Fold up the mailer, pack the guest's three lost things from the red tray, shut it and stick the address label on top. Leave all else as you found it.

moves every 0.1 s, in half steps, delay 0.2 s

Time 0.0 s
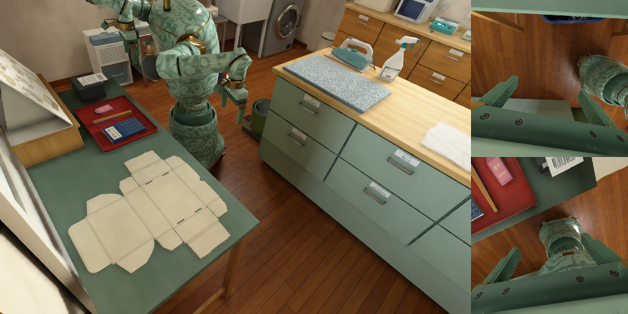C545 R399649552500600500448500585110e349601603 L517653463501600499448501586110e447614468

hold
R501494502 L501496502
R501484502e507470509 L501484502e502480506
R502470503498500501500e516446518 L504470502498500501500e503464510
R502454503e520434520 L505458503e504452515
R502448503e520434520 L502450503e502448516
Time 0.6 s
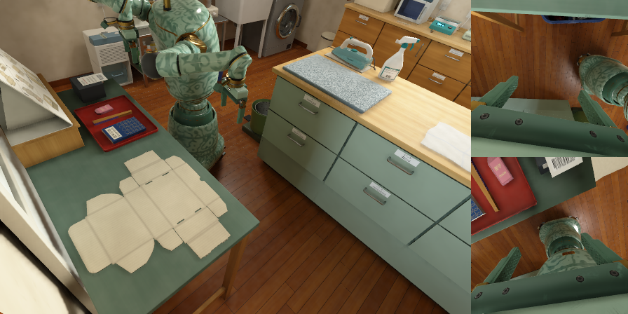C545 R400646552500600499448500585110e351595605 L517650463500600499448501585110e447609469

R500448500e521436517 L500448500e501448517
R500452500e520442515 L500452500e502452516
R501456502e516448513 L500456500e501456514
R501458502e516450513 L500458500e503456513
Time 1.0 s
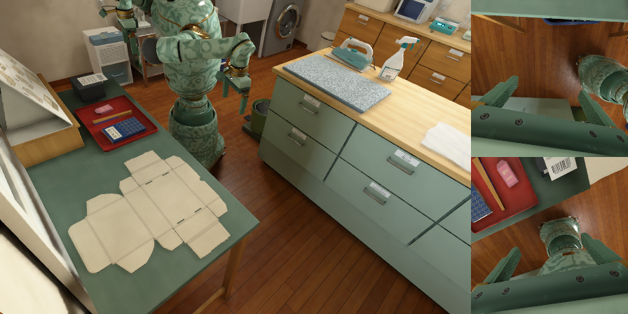C545 R400635552500600499448500585110e355582608 L518639463500600499448501585110e448598473

R500462500e513456510 L501462502e501460512
R498462501e513456510 L500462500e501462512
R498462501e513454510 L500460500e501460512
R500458500e515452509 L500456500e501458512
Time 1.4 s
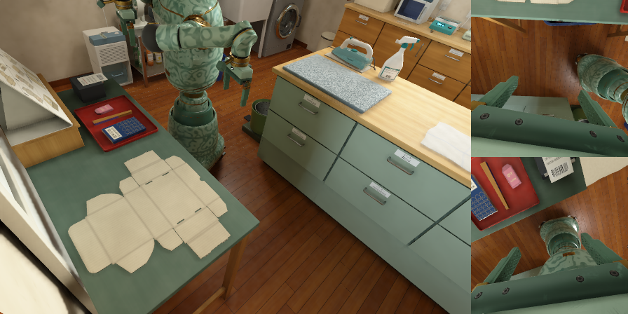C545 R400626552500600499447501585110e358572611 L517631463500600499448501585110e448590476

R500456500e515452509 L500456500e501456512
R500460500e515454509 L500458500e500458513
R498466501e511460507 L498464501e500464510
R497474500e508464504 L498474501502500499500e499472508
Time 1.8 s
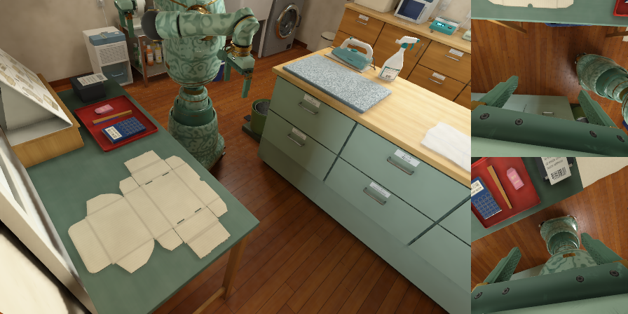C545 R400618552500600499447501585110e361564612 L517623463500600499448501586110e448583478

Re505476503 L500486500
R500498500502500499500 L500496500
hold
hold
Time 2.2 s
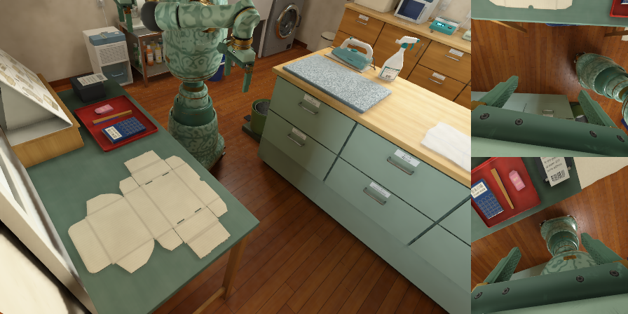C545 R400615552500600500448500585110e363557613 L517619463501600500448501585110e448577479

hold
hold
B500501500
B501505501
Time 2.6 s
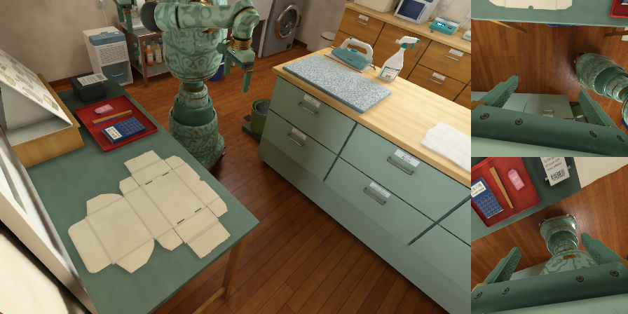C545 R400614552501600500448500585110e363557613 L517618463501600500448501586110e448577479

B501509502
B501514502
B502518503
B503522504
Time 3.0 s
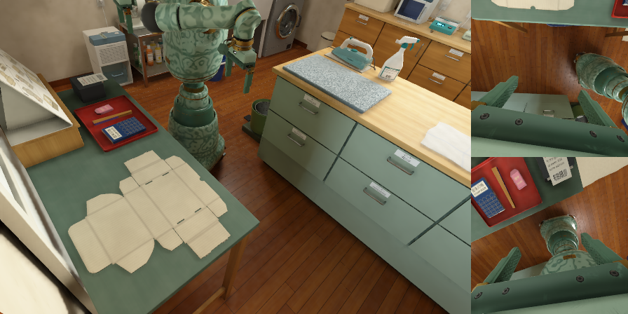C545 R401614549501600500447500585110e364557611 L518618460501600500448501585110e449577478

B504526505
B504531505
B504535506
B504538506
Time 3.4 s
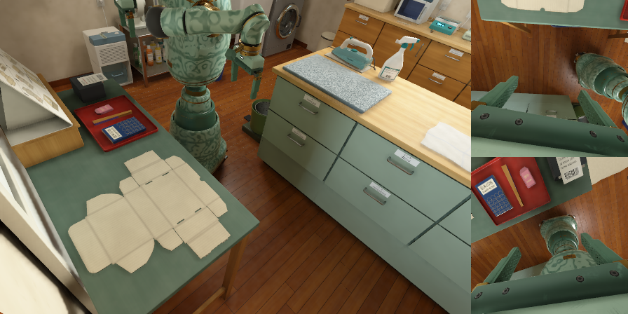C545 R405614539501600500446501584110e367557602 L524618452501600499447501585110e455577469

B505541507
B505544508
B506548508
B506550508
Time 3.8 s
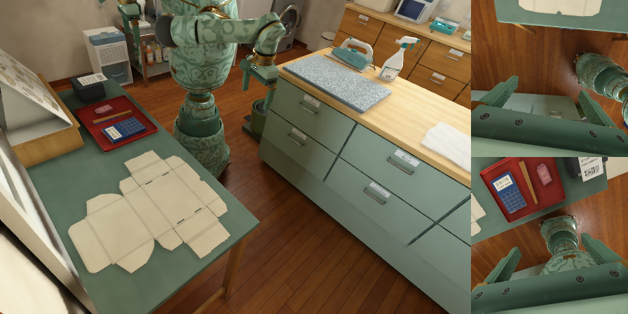C545 R414614523501600500445501583110e374557585 L535618438501600499445501584110e464577454

B506553509
B506553510
B507555510
B507557510
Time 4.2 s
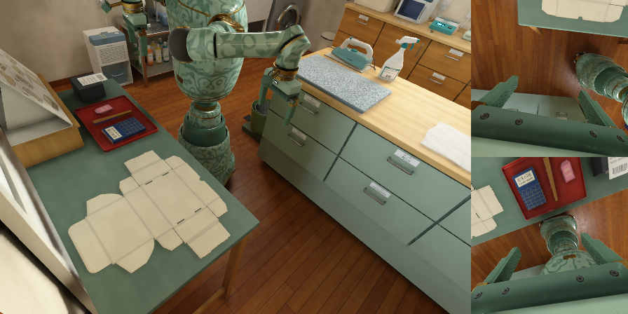C545 R427614498501600500442500582110e387557558 L550618417501600500443501582110e481577429

B506557510
B507559510
B507558510
B507558510
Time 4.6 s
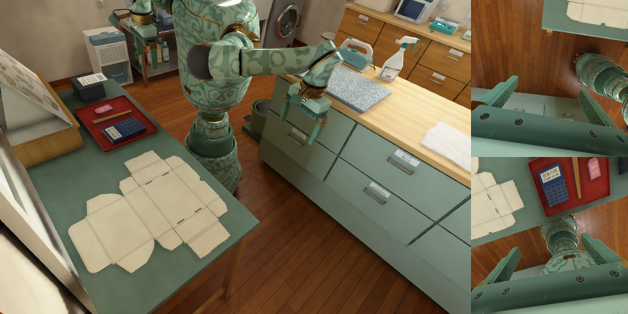C545 R441614475501600500440500580110e399557533 L567618397501600500440501580110e496577407

B507558510
B507558510
B506555509
B506554509
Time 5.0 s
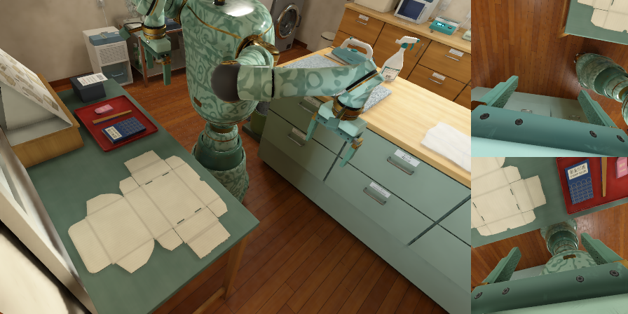C545 R454614454501600500438500578110e408557514 L581618380501600500438501579110e509577391

B506553509
B506550509
B506547508
B505545507
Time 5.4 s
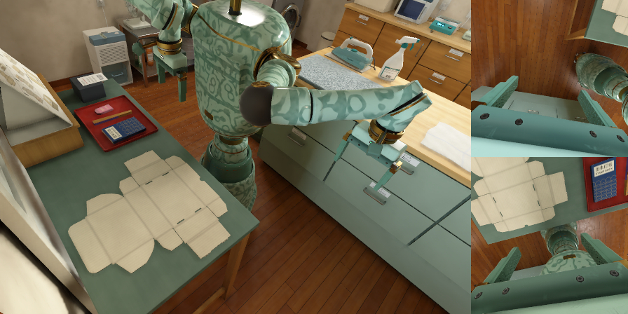C545 R468614433501600500435500576110e421557491 L597618362501600500436501577110e525577371

B505541507
B505539507
B504535506
B504531505
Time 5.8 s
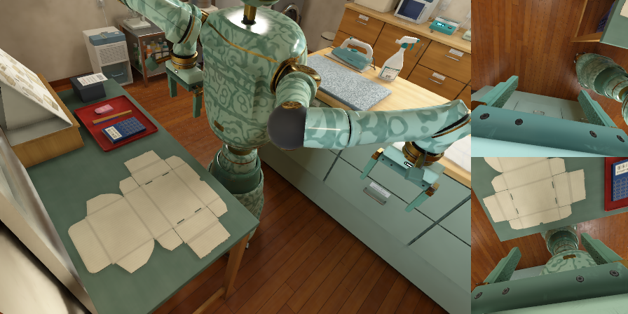C545 R480614416500600500434500575110e432557472 L611618348501600500434501575110e539577355

B503527505
B503523504
B502519503
B502515503
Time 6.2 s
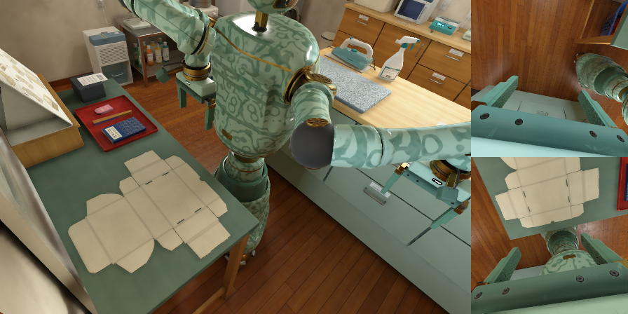C545 R489614403500600500433500574110e441557457 L621618337501600500433501574110e550577341

B501510502
B501505501
hold
hold
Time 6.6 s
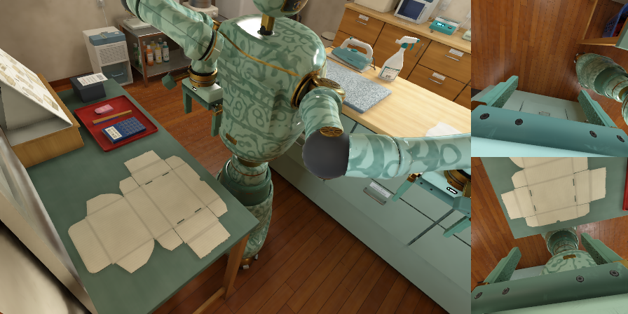C545 R492614399500600500432500573110e444557453 L625618334501600500433501574110e553577338

hold
hold
hold
R501500502
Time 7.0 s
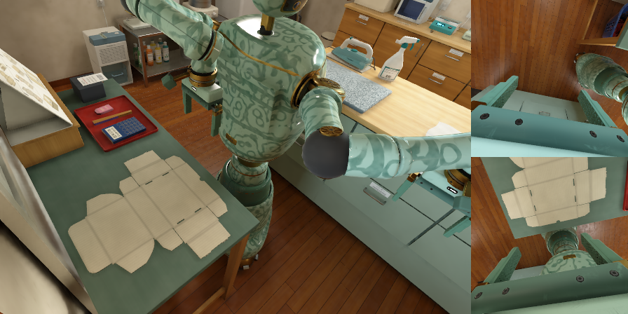C545 R492614399501600500432500573110e444557452 L624618334501600500433501574110e554577337

R507502502499504496500
R517504502500508490500e497504500
R524506501500512484500e494506502
R532506502503516478500e490510503
R541504503502520470500e485516504
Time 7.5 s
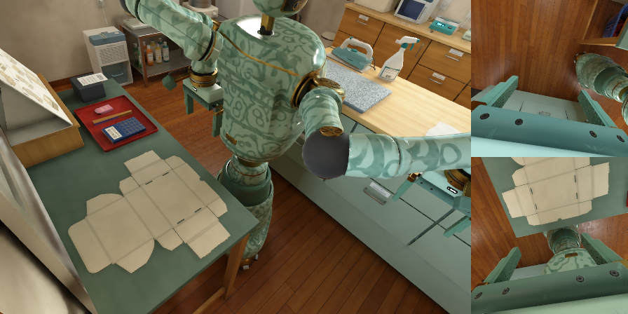C545 R494615399505600500435504576110e443557452 L624618334501600500433501574110e554577337

R551502503503526465500e484520502
R559498504508534458500e481526502
R567492504513540452500e481524505
R571484503518546448500e478528507
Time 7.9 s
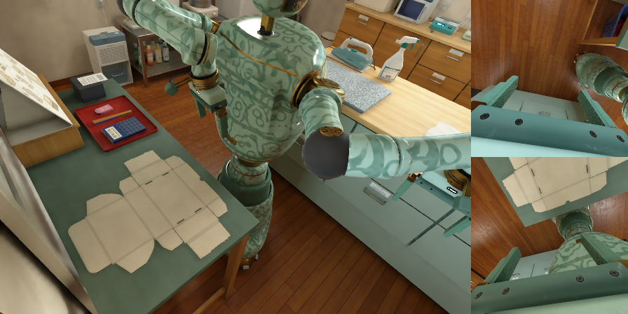C545 R502616399524597499448514584110e441560453 L624618334501600500433501574110e554577337

R572472497524552443500e476530509
R572458492531558435500e475534510
R564446485540564431500e473540511
R553438476550568428500e470544511
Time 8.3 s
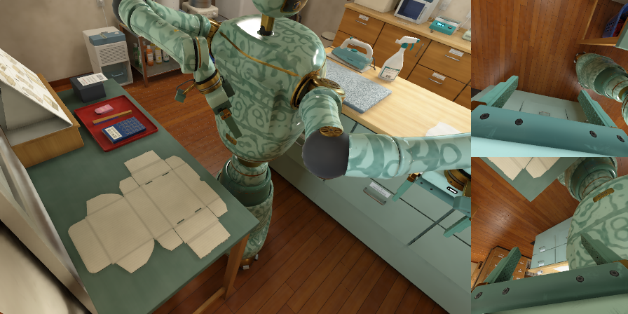C545 R517613399557582497485515598110e437565454 L624618334501600500433501574110e554577337

R538430465559570423500e471546515
R519428452568572418500e473552514
R496432440576572415500e474552515
R470442429585574410500
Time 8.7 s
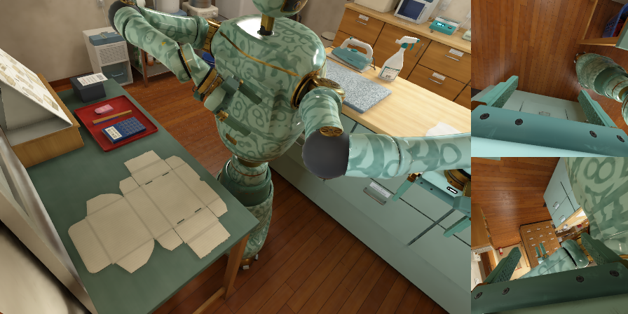C545 R528600394587546482532475591110e432573456 L624618334501600500433501574110e554577337

R446458425591572408500
R424484423595572405500
R408514425595570405500
R395546435598570405500
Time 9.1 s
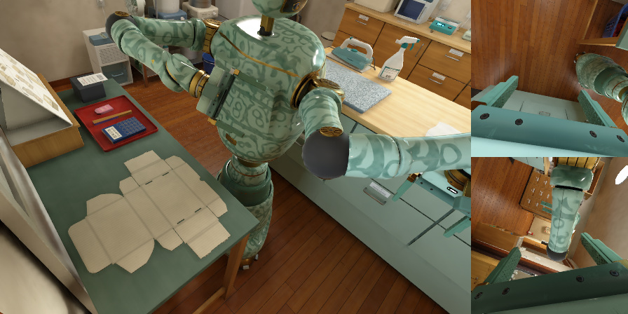C545 R521588377583505445523406526110e426586461 L624618334501600500433501574110e554577337

R388578451598570405500e485548527
R389604473596572409500
R398624499593572414500
R406642523589572420500e491546527
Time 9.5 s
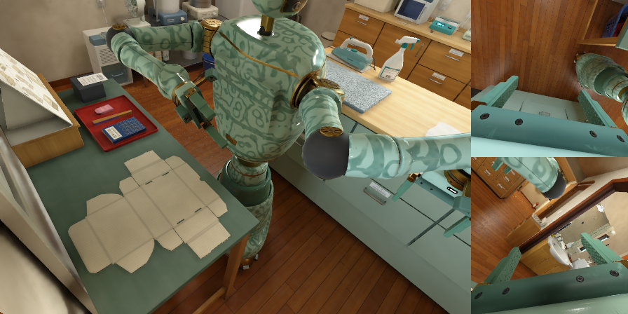C545 R501597366554506416460414468110e423594465 L624618334501600500433501574110e554577337

R416648548587572426500e491540530
R432646572583570437500e494536528
R446640590580568447500e496534524
R459626603575566456500e497532522
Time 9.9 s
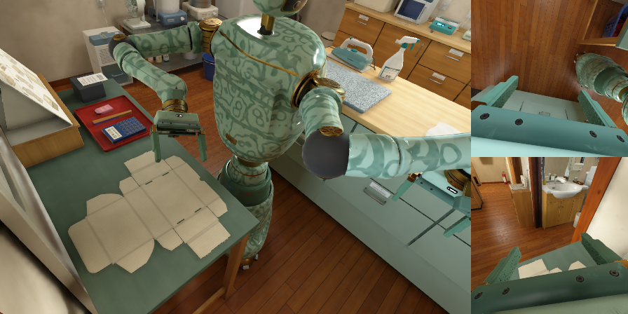C545 R481625370521542412407482469110e421604472 L624618334501600500433501574110e554577337

R468614614571562464500e499530524
R478594617566556474500e500526523
R483580618561550480500e500524520
R488562611554544488500e501522517
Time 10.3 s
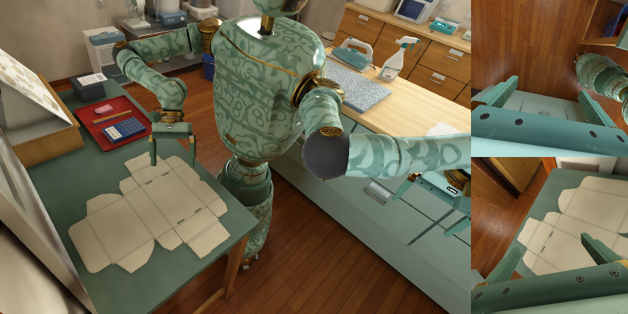C545 R471652390506579439404522518110e420612478 L624618334501600500433501574110e554577337

R492548600548538493500e501520514
R495536591542532495500e503516513
R495528581536526497500e501514514
R498520568530520499500e501512512
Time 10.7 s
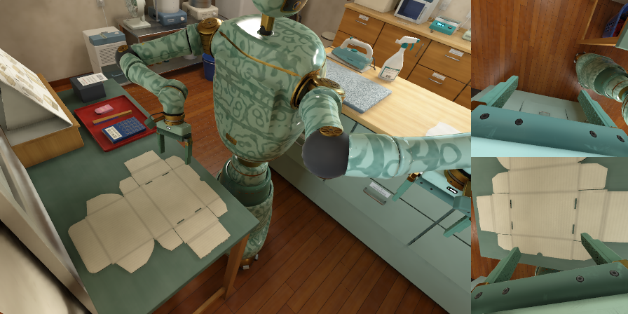C545 R469668416502597476421516560110e421618484 L624618334501600500433501574110e554577337

R498514555524516501500e501508507
R498508542520512502500e501506504
R498506530514508502500e501506504
R500502516
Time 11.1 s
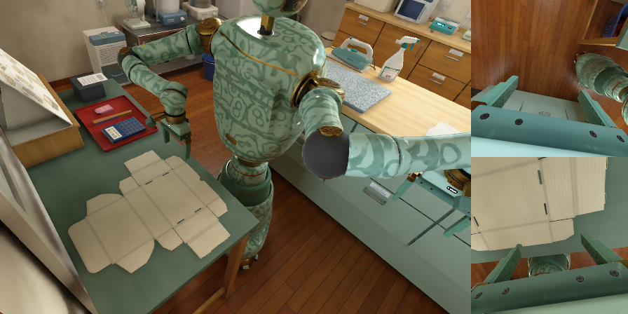C545 R469672430500600495431504572110e421620486 L624618334501600500433501574110e554577337

R501500507503502500500
hold
R500500500
hold
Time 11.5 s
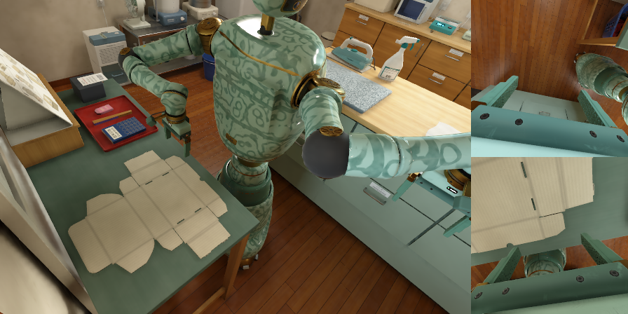C545 R468672433500600500433500574110e421620487 L624618334501600500433501574110e554577337

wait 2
L504498502500500497500
L507498502501498494500
L507496502501498492500
L510494503504498489500
